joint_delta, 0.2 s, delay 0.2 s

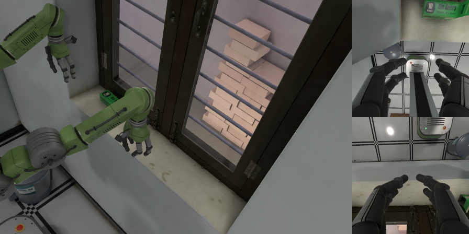R joints 19 9 94 14 113 156 4, 529 -353 185, 0 0 -100, 0 100 0, 16, tips 18 -12 148, 18 21 150, -18 38 151, -18 -38 151. L joints -6 17 96 5 106 164 -158, 557 146 230, 0 0 -100, 0 -100 0, 62, tips 18 62 146, 18 -16 146, -18 -16 146, -18 64 146. Torso joints 790. Camera 41 -814 1069, 59 38 -71, 66 -74 15

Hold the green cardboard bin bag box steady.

R500499501500500500500487t500502499i500489497m500491496r500509496 L500500500500500500500499t500500500i500500500m500500500
